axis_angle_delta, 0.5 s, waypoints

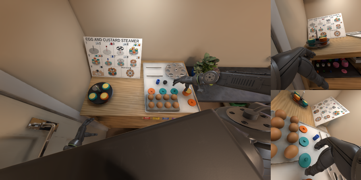R 358 -403 91, 0 -1 -100, 81 59 0, 70, tips 12 -2 105, 20 80 106, 6 80 106, -8 34 56, -18 33 50. L 264 216 9, 27 -57 -78, -96 -9 -27, 81, tips 13 10 103, 18 -89 104, 3 -90 105, -11 -90 102, -24 -88 86. Base. Head -15 60. Camera 115 -18 631, 48 -13 -87, -26 -97 0

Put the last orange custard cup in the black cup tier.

right position: -2.7 -8.0 -1.4; rotation: 0.19 0.13 -0.97 2.1; gripper: 7.0; index: 0.0 0.0 0.0; middle: 0.0 0.0 0.0; ring: 0.0 0.0 0.0; little: 0.0 0.0 0.0
left position: 0.0 0.0 0.0
base: 0.0 0.0 0.0
